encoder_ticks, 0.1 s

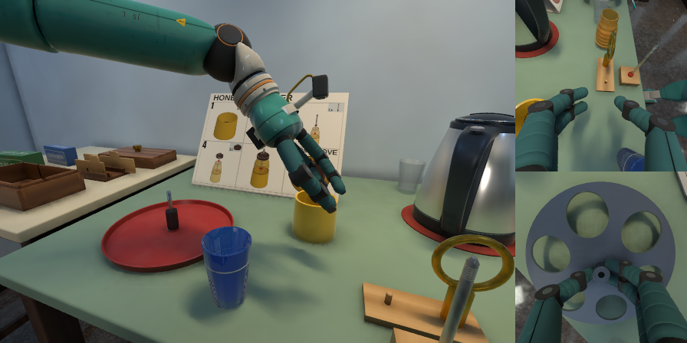R joints 67 89 -67 74 -75 67 -151, 480 -544 50, 4 8 -100, 86 -51 -1, 14, tips 0 -17 145, 12 14 146, -12 13 146. L joints 91 60 -75 98 -61 52 -136, 488 41 134, -10 -65 -76, -99 3 10, 37, tips 0 28 145, 12 -27 146, -12 -27 147. Torso joints 435. Base. Head 20 18. Camera 191 32 256, 89 32 -31, 34 -94 0
2811,3066,1283,2893,1199,2816,331,14,0,-17,145,12,14,146,-12,13,146,3080,2736,1197,3162,1355,2642,503,37,0,28,145,12,-27,146,-12,-27,147,435,0,0,2048,2274,2252

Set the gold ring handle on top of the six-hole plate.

2811,3066,1283,2893,1200,2816,330,0,0,0,137,12,0,140,-12,-2,140,3040,2643,1220,3089,1388,2638,381,38,0,27,145,12,-27,146,-12,-28,147,435,0,0,2048,2274,2250
